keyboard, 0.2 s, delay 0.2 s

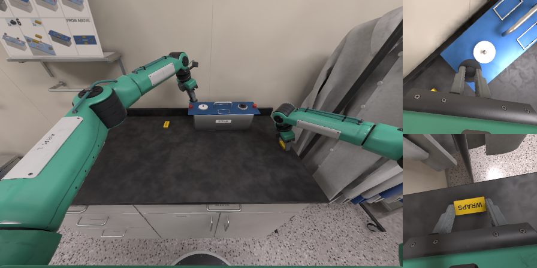R 443 516 504, 39 92 1, 1 1 -100, 59. L -49 348 700, 25 94 22, 64 1 -77, 19. Base. Head 0 41. Camera 536, 0 66 75, 100 0 0

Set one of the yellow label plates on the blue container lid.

R> x3 L> d14 f7 w1 x19
